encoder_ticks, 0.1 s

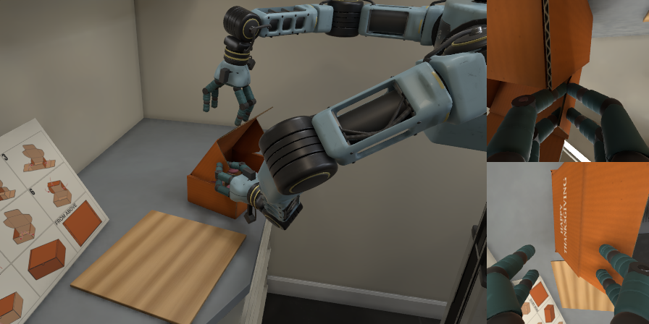R joints 90 12 -91 70 -99 85 66, 572 -27 1120, 18 -2 -98, -97 13 -18, 79, tips 19 -48 131, 19 47 131, -19 46 131, -19 -48 131. L joints 64 28 -125 86 -60 -62 53, 551 43 984, 87 -48 -2, 48 88 -1, 0, tips 19 5 130, 19 -7 131, -19 -8 131, -19 4 130. Torso joints 853. Base. Camera 176 860 1463, 32 -83 -45, -93 -38 3
3075,2181,1013,2839,922,3015,2801,79,19,-48,131,19,47,131,-19,46,131,-19,-48,131,2775,2367,623,3030,1369,1344,2651,0,19,5,130,19,-7,131,-19,-8,131,-19,4,130,853,0,0,2048

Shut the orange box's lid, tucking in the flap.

3040,2169,1009,2812,943,3015,2784,81,19,-49,131,19,48,131,-19,48,131,-19,-48,131,2776,2366,623,3027,1364,1344,2656,0,19,-17,118,19,38,81,-19,36,83,-20,-32,103,853,0,0,2048
